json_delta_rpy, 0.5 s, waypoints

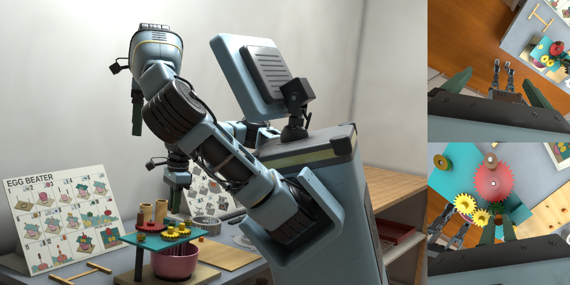R 449 -242 1030, 0 -1 -100, 64 -77 1, 17. L 406 161 1332, 0 0 -100, 0 -100 0, 110. Base. Camera -104 1510 1544, 24 -96 -16, -96 -26 9

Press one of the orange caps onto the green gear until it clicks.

{"right": {"position": {"x": 0.0, "y": 6.8, "z": -8.7}, "rotation": {"roll": 0.5, "pitch": -0.2, "yaw": 0.8}, "grip": 0.00}, "left": {"position": {"x": -0.1, "y": -0.6, "z": -0.2}}, "base": {"forward": 0.0, "left": 0.2, "turn_left": 0.0}}
